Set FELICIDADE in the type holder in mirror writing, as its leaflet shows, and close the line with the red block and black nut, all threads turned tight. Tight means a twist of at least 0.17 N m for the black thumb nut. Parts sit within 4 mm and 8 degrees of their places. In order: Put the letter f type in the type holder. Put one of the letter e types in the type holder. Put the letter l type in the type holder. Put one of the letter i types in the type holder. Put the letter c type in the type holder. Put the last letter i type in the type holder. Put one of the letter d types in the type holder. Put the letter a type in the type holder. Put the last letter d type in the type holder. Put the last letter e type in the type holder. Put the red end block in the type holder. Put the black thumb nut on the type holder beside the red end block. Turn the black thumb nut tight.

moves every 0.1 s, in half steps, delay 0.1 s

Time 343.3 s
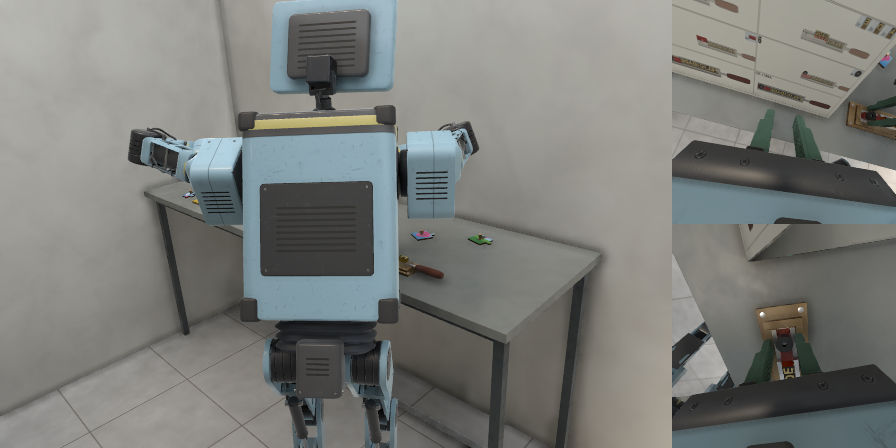C521 R513664630500600500549500587031e584582623 L456639654541579546575499434027e363571610

R500500500498400501500
R500500500498438501500
R500500500500478500500
hold
R500500500500500500479
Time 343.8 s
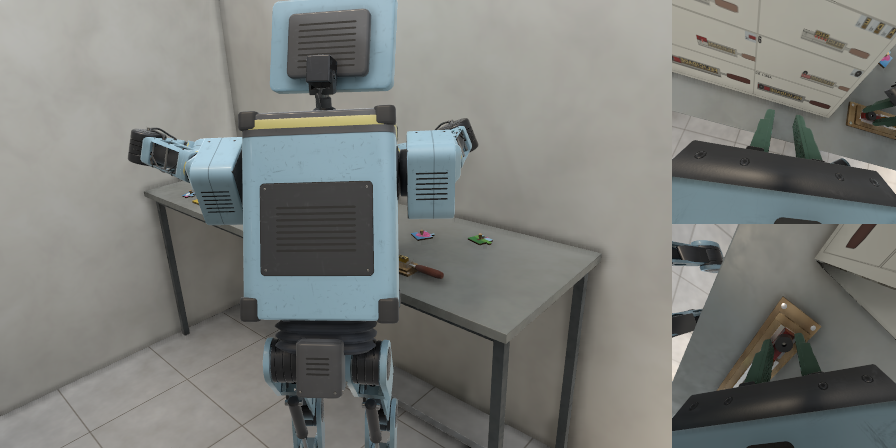C521 R513664630500600500493500600031e584581624 L456639654541579546575499434027e363571610

hold
hold
hold
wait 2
R500500500500516500500e500494500
R500500500500532500500
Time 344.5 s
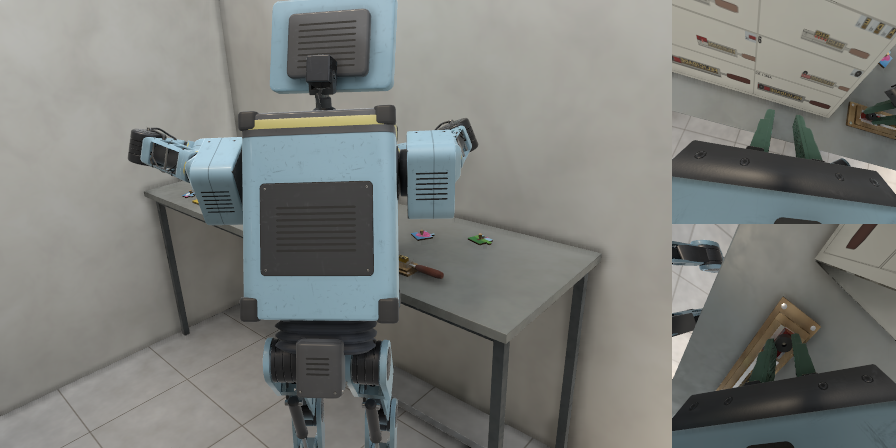C521 R513664630500600500494500600023e584581624 L456639654541579546575499434027e363571610

R500500500500540500500
R500500500500540500500
R500500500500540500500
R500500500500540500500
R500500500500540500500
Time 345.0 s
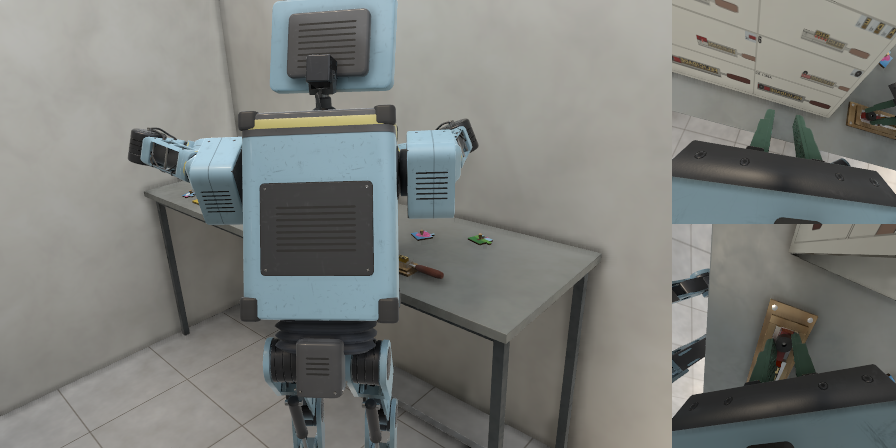C521 R513664630500600500530500595023e584582623 L456639654541579546575499434027e363571610

R500500500500540500500
R500500500502540499500e498500501
R500500500502540499500
R500500500500538500500
R500500500500538500500
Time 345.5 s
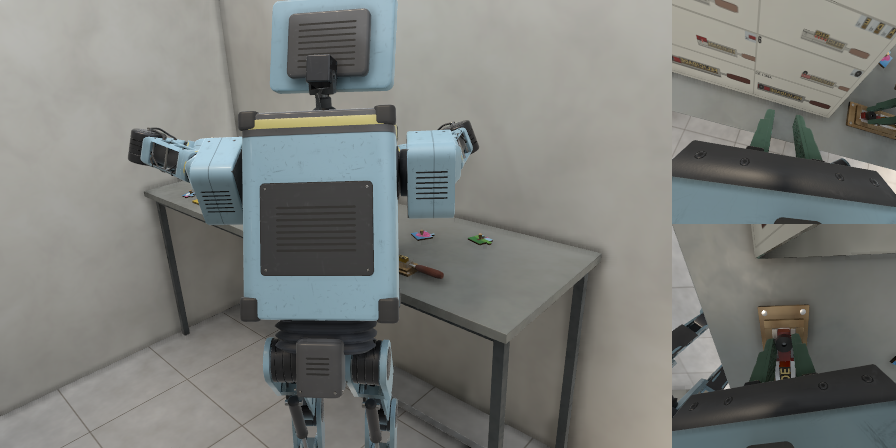C521 R513665630500600500563500578023e585583623 L456639654541579546575499434027e363571610

R500500500500540500500
R500500500500540500500e500498500
R500500500500540500500
R500500500502538499500
R500500500502538499500
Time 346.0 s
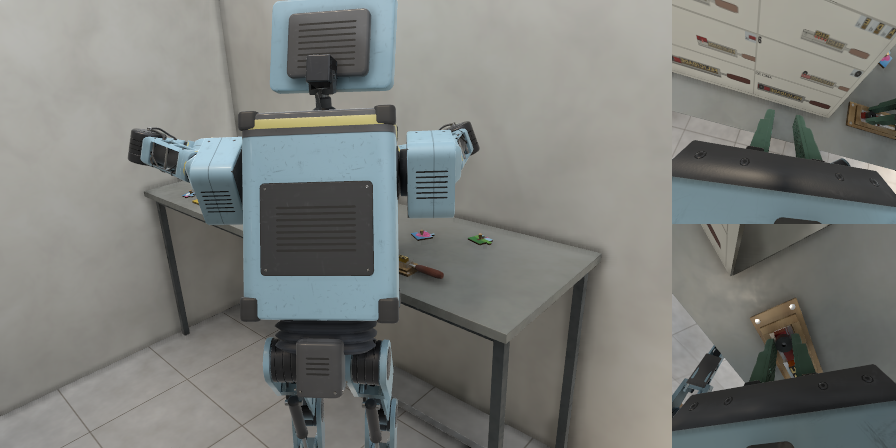C521 R513665630499600500587501550023e585584623 L456639654541579546575499434027e363571610

R500500500500540500500
R500500500500540500500
R500500500500540500500
R500500500500538500500
R500500500500538500500e498500501
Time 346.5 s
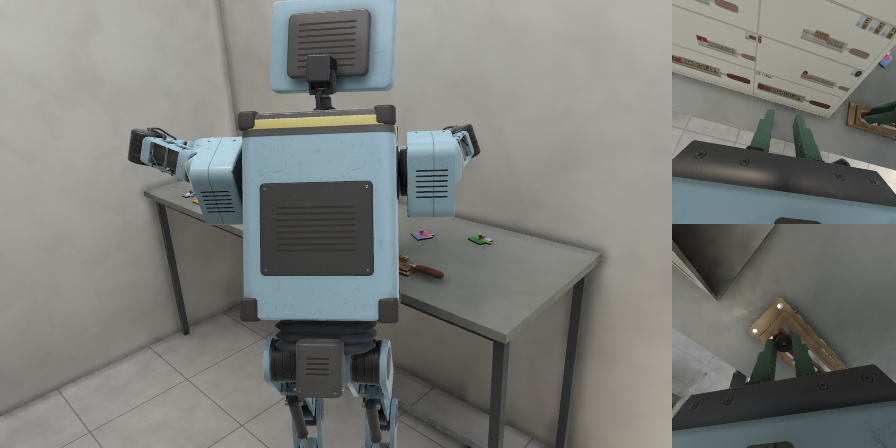C521 R513665630499600500599501515023e586586623 L456639654541579546575499434027e363571610

R500500500500540500500
R500500500500538500500
R500498500500530500500
R500498500500520500500
R500498500500514500500
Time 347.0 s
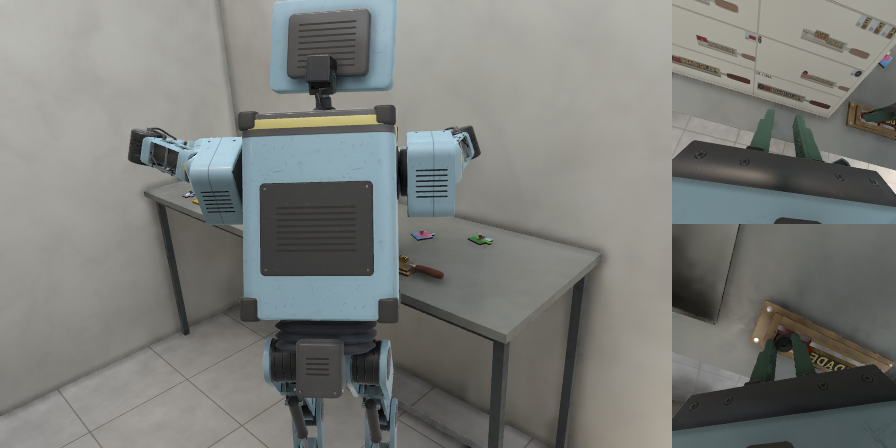C521 R513665630499600500599501484023e586587623 L456639654541579546575499434027e363571610

R500500500500494500500
hold
hold
hold
hold
R500500500500508500500
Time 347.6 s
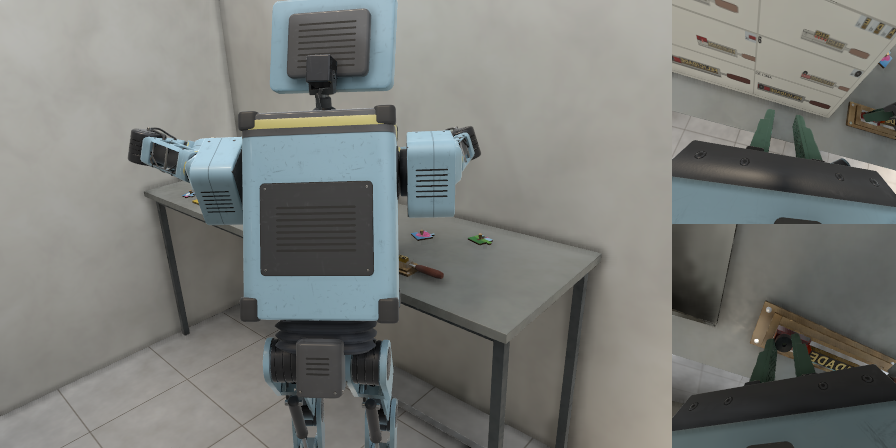C521 R513665630499600500599501485022e586587623 L456639654541579546575499434027e363571610

R500500500500518500500
R500500500500522500500
R500500500500522500500
R500500500500514500500
hold
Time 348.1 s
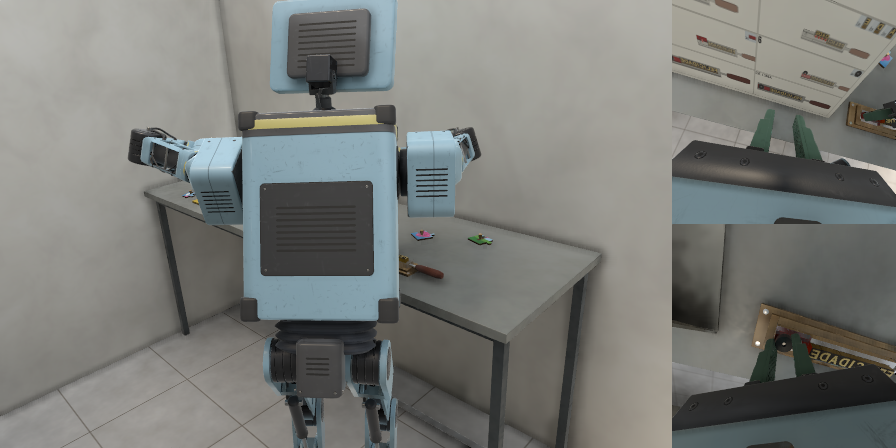C521 R513665630499600500596501471022e586588622 L456639654541579546575499434027e363571610

hold
R500500500500502500518
hold
hold
hold
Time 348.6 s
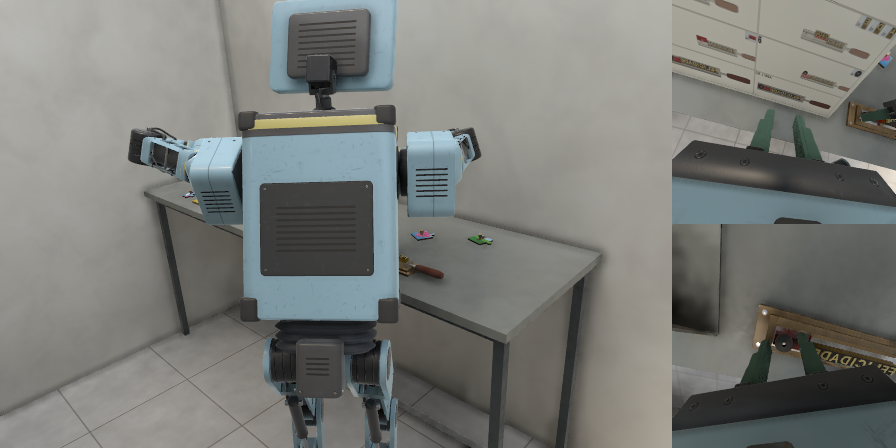C521 R513665630499600500595501470040e586588622 L456639654541579546575499434027e363571610

R500490500
R500474500
R501452498500496500500
R503430495500490500500e505452496
R506428492499480498505
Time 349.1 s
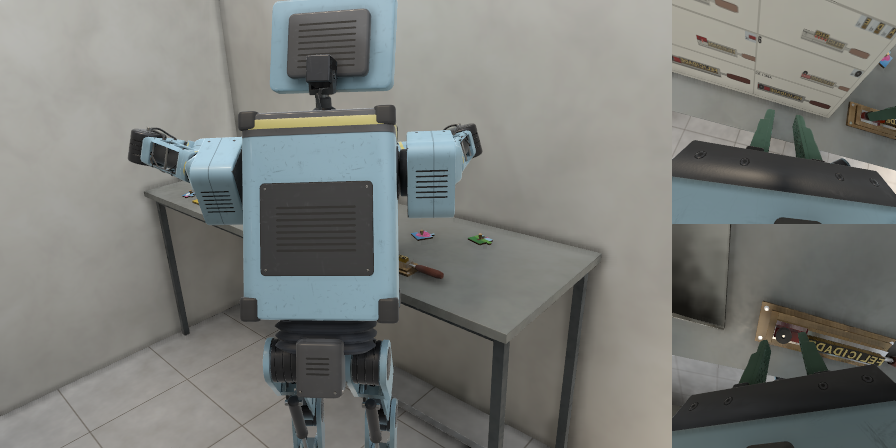C521 R513655630499600500596501473040e588581622 L456639654541579546575499434027e363571610

R506446486499470498500
R509464481498466501504
R509468481498464501500
R510468483500462500503
R510468483500462500500
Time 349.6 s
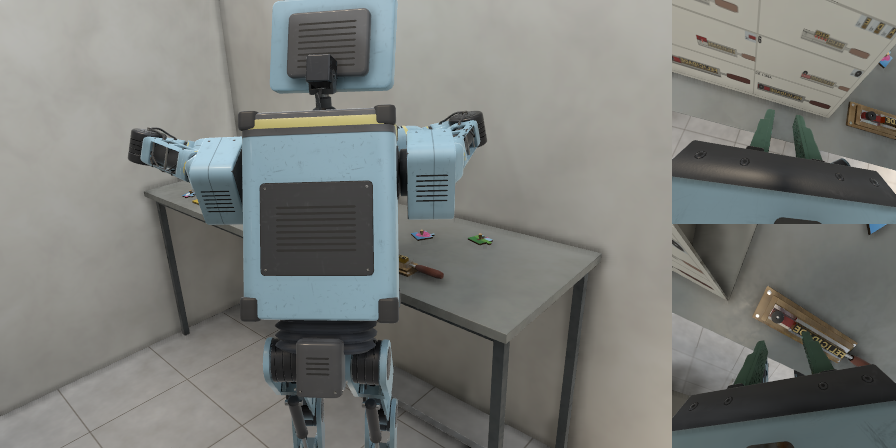C521 R515643625499600500600501504052e591575620 L456639654541579546575499434027e363571610

R510468483499464498504
R510468483499464498500
R508470483500464500503
R508470483500466500500
R506474486500472500500
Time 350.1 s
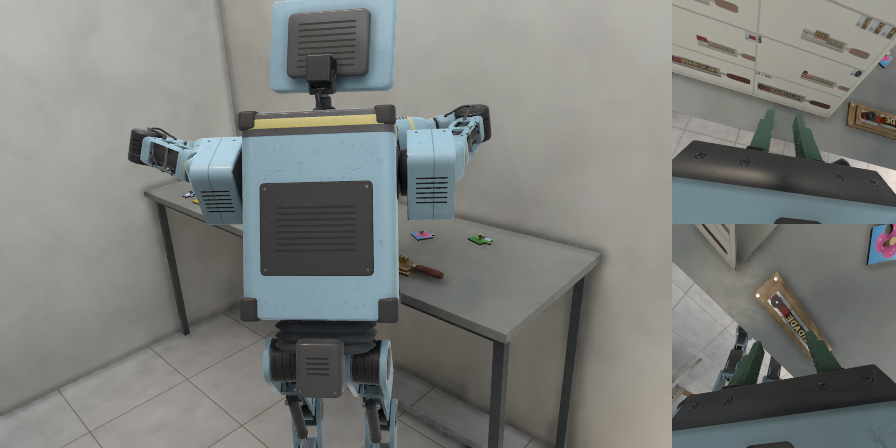C521 R518635620500600500593500537059e594570618 L456639654541579546575499434027e363571610

R505482490498478501500
R504490493498486499500
hold
hold
hold
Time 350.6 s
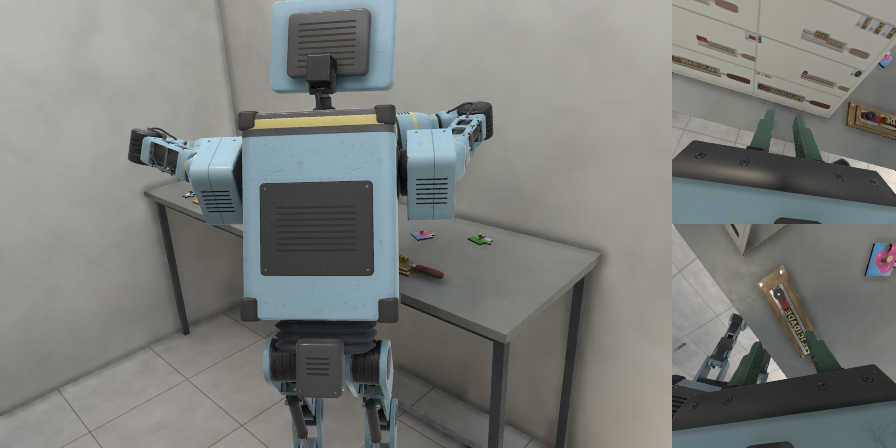C521 R518632619500600500588500547059e594569617 L456639654541579546575499434027e363571610

hold
hold
hold
hold
hold
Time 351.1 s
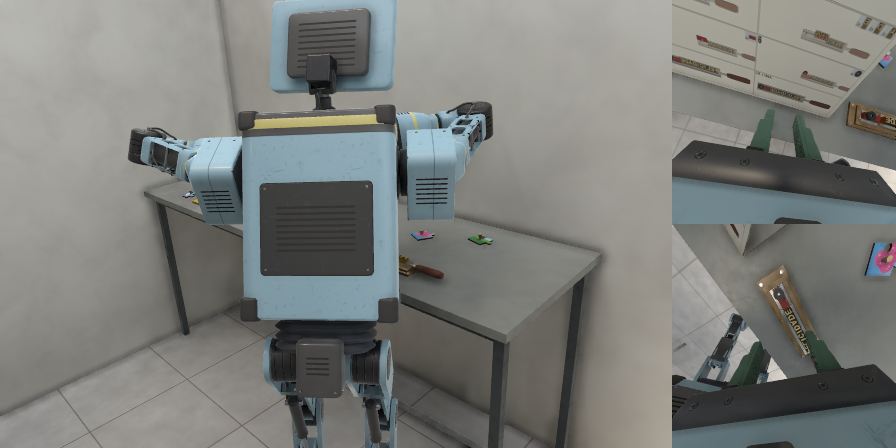C521 R518632619500600500588500547059e594569617 L456639654541579546575499434027e363571610

hold
hold
hold
hold
hold
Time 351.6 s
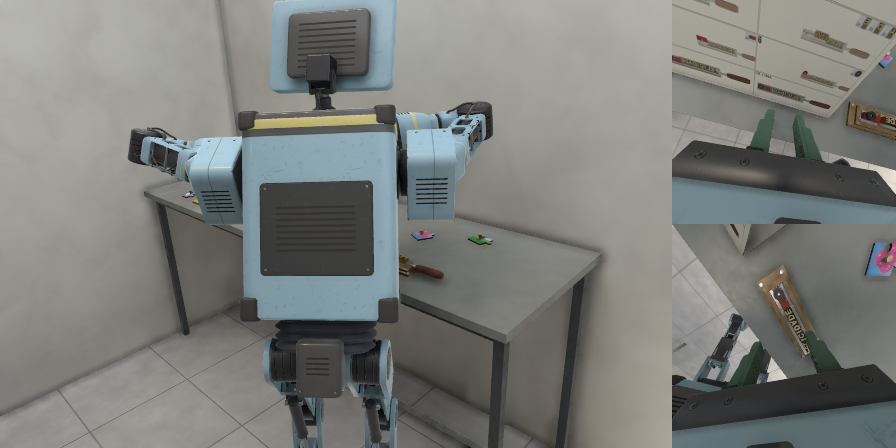C521 R518632619500600500588500547059e594569617 L456639654541579546575499434027e363571610

done
